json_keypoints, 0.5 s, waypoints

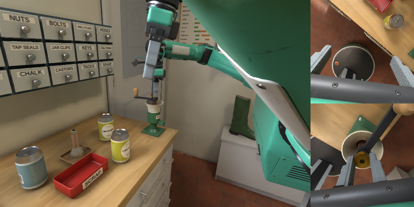R 565 -129 200, 0 1 -100, 66 -76 0, 27. L 433 206 360, 17 10 -98, 45 -89 -1, 110. Camera 257 563 412, 38 -87 -33, -91 -41 3
{"right": {"points": [565.5, -129.9, 320.1, 549.9, -111.5, 200.2, 580.8, -147.2, 200.0]}, "left": {"points": [412.8, 193.9, 477.7, 462.4, 147.5, 359.3, 403.9, 263.5, 360.7]}}

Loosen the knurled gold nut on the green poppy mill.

{"right": {"points": [563.8, -129.9, 324.6, 557.9, -100.3, 204.7, 570.1, -158.4, 204.5]}, "left": {"points": [411.2, 193.7, 478.1, 460.9, 147.3, 359.7, 402.4, 263.4, 361.1]}}
